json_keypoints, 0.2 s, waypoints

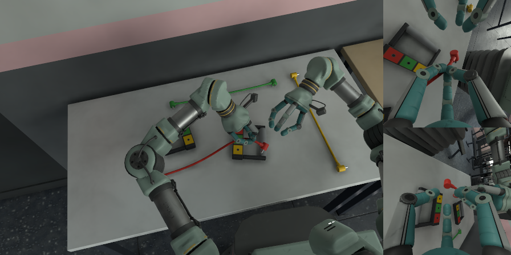R 485 -67 165, -54 69 -48, 46 72 52, 34, tips 0 -26 146, 22 13 147, -22 13 147. L 466 30 159, -29 -49 -82, -47 -68 57, 0, tips 0 4 147, 9 -4 148, -8 -4 148. Base. Camera 29 237 1044, 50 -2 -86, -15 -99 -7
{"right": {"points": [549.9, -150.2, 221.9, 472.4, -86.8, 150.4, 497.6, -47.6, 178.7], "thumb": [0.0, -25.7, 146.5], "index": [21.6, 12.6, 146.6], "middle": [-21.6, 12.6, 146.6]}, "left": {"points": [501.2, 88.9, 257.5, 461.6, 23.2, 164.8, 470.9, 36.7, 153.3], "thumb": [0.0, 4.4, 146.6], "index": [8.5, -3.7, 147.9], "middle": [-8.3, -3.7, 147.9]}, "base": [0.0, 0.0, 0.000]}

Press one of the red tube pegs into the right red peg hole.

{"right": {"points": [551.2, -150.6, 221.1, 473.7, -87.3, 149.6, 498.8, -48.0, 177.8], "thumb": [0.0, -25.7, 147.1], "index": [21.8, 12.8, 146.7], "middle": [-21.8, 12.8, 146.7]}, "left": {"points": [502.3, 89.7, 256.6, 462.6, 24.1, 163.7, 471.9, 37.7, 152.3], "thumb": [0.0, -4.8, 142.0], "index": [-6.4, 3.1, 139.5], "middle": [6.4, 3.2, 139.6]}, "base": [0.1, 0.3, 0.000]}
